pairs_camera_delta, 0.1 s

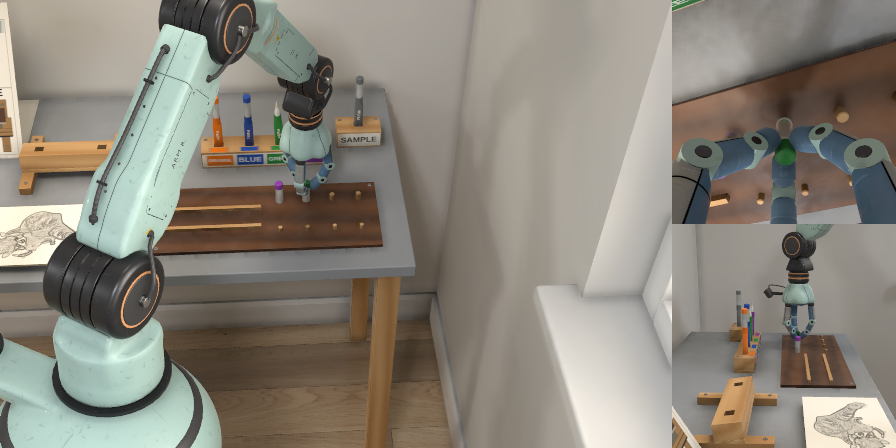R -57 -75 1737, -2 71 70, 74 48 -47, 9, tips 0 -12 146, 12 7 146, -11 6 146. Base. Camera 2015, 1 -71 -70

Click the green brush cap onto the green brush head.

grip=-1 thumb thumb_x=+0 thumb_y=+19 thumb_z=-11 index index_x=-25 index_y=-14 index_z=-19 middle middle_x=+24 middle_y=-14 middle_z=-18
